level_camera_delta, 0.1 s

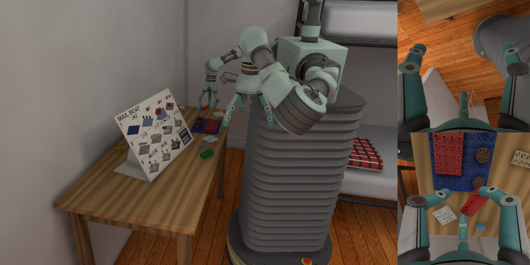R 69 623 1612, -7 98 -18, -81 5 59, 63, tips 0 -36 146, 36 19 147, -36 19 147. L 162 371 861, 0 100 0, -2 0 100, 142, tips 0 82 147, 71 -41 147, -71 -41 147. Base. Camera 714, 1 44 90, 100 -2 0

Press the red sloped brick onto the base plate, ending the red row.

R508499488488529494485t500500500i460494486m539495487 L500500500500500500500 B500500500
